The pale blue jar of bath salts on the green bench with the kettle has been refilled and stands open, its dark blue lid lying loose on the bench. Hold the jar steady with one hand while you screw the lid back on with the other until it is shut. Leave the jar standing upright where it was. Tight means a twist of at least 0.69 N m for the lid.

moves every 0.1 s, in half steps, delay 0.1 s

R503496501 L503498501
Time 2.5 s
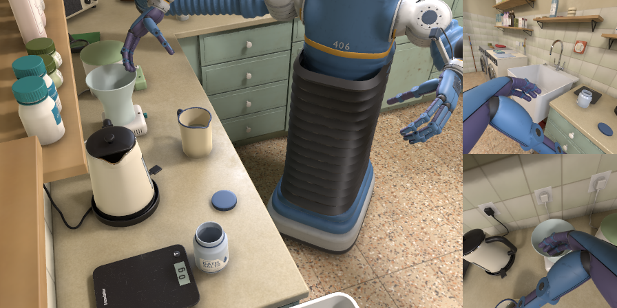C542 R441658528520562424407537507116t515473639i523611642m506611642r489611637e423675670 L595656452421561498504509599116t515527639i523389642m506389642r489389637e723716481

R512496488504498505500t500503501i500496500m500496500r500496500 L489504494t500499500i500501500r500503500
R529498470512496512500t500506502i500493500m500493500r500493500 L467516479499500503500t500490503i500506501m500503500
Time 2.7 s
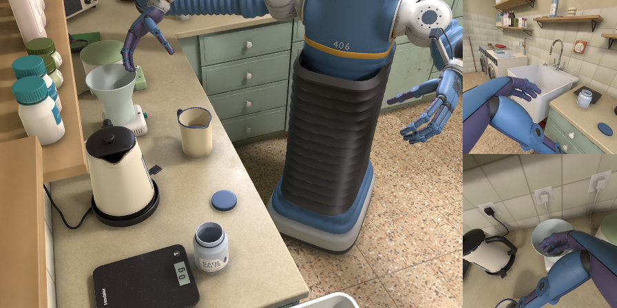C542 R442658528520562424407537507116t515473639i523611642m506611642r489611637e423675670 L595656452421561498504509599116t515527639i523389642m506389642r489389637e723716481

R544500449521492519500t500509502i500490500m500490500r500490500 L446530464500498504500t500499500i500502500m500502500r500501500
R553500436527490523500t500510501i500490500m500490500r500490500 L434538456500498506500t500501500i500501500m500502500r500501500
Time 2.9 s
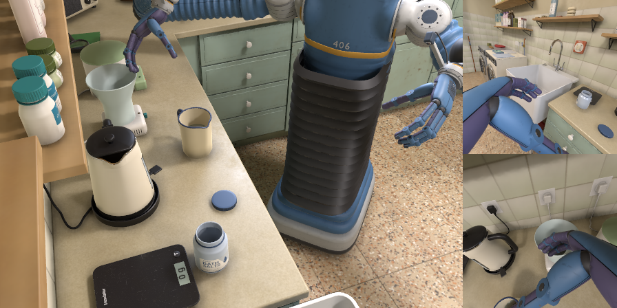C542 R445658524518567428405532506112t515478640i523605642m506605642r489606637e421678661 L590659449421561498504509599114t515521641i523393643m506391642r489391637e720717481

R560500431530490524500i500490500m500489500r500490500 L427540455499498507500
R562502431530490524500t500505501i500495500m500495500r500495500e500482355 L426542458499498507500
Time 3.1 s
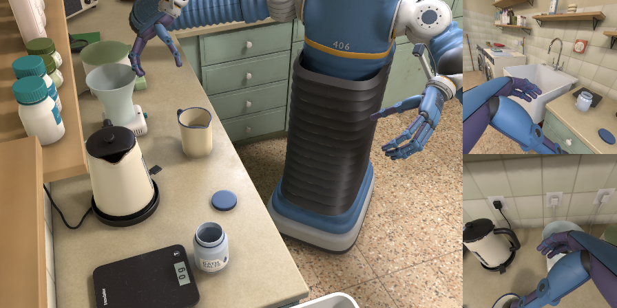C542 R451659515513578439402521505096t515486641i523596642m506597642r490597637e420682636 L580664443419559497503509600116t515525640i523392642m506392642r489391637e711723479

R556504433527490523500t500503502i500496500m500496500r500496500e503452384 L429538460499498507500
R551504440524490520500t500505503i500499500m500499500e503428414 L438532465499498507500
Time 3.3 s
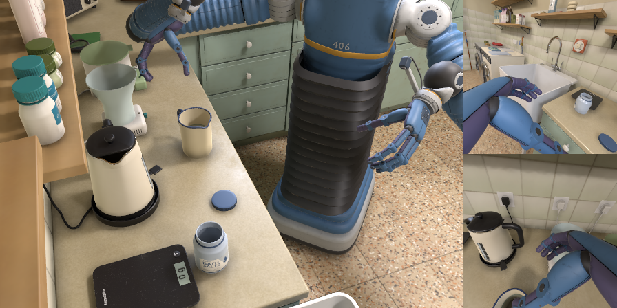C542 R457661508508585448401511503092t515487642i523594642m506594642r490595637e420677623 L572668438418557497503509600116t515525640i523392642m506392642r489392637e704727478

R548508443522490517500t500498499r500499500e504416431 L443532468500498506500
R547510437524490516500t500499500e507410430 L438534465500498506500
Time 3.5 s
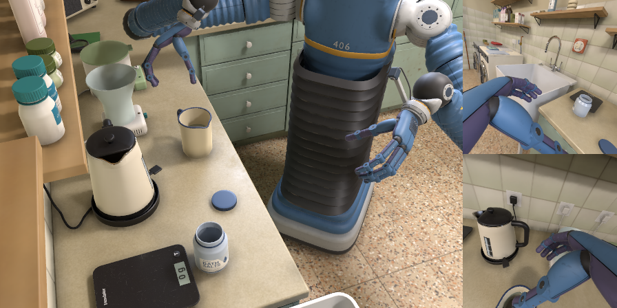C542 R462662502504589456400505501089t515489643i523593642m506594642r490594637e420668616 L566672435417555497502509600116t515525640i523392642m506392642r490392637e699731478

R550514429527488517500t500500499e516406419 L432536462499498507500
R555520420527486519500t500502501e528408406 L428538459499496507500
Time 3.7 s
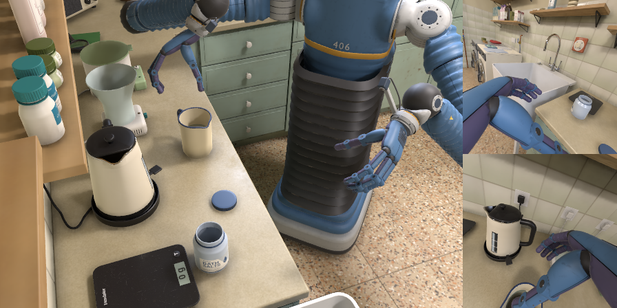C542 R466664497501593462400500498093t515486643i523593642m506594642r490594637e421663612 L560675432416554496502509600116t515525640i523392642m506392642r490392637e695732478

R559526414529484518500t500504498e539420392 L426542459499496509500
R561532409530482515500e546424392 L422544459499496509500
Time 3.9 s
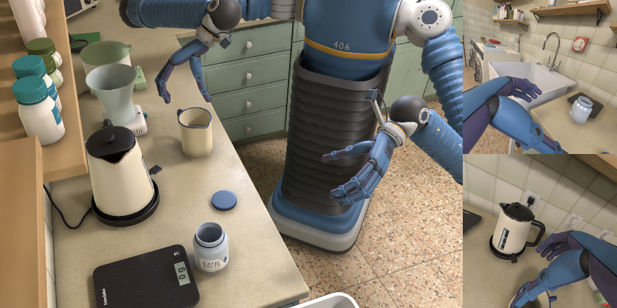C542 R473667487495597475401492491090t515489643i523593642m506594642r490594637e426649596 L550680426414551495500509600116t515525640i523392642m506392642r490392637e685737478

R561538407529480512500e554418397 L422546459499498509500e457524505
R557544409524478510500t500501500e559416408 L421544462498498510500e432534514
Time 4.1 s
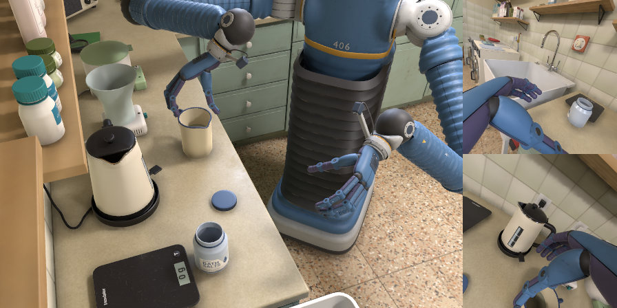C542 R477671479492598484402490485089t515489641i523593642m506594642r490594637e428645591 L544685422413549495499509600116t515525640i523392642m506392642r490392637e682739479

R553548410520476507500e563418417 L424540463498496512500e420540521
R547558415518474501500e555456425 L418548465500496511500e421542523
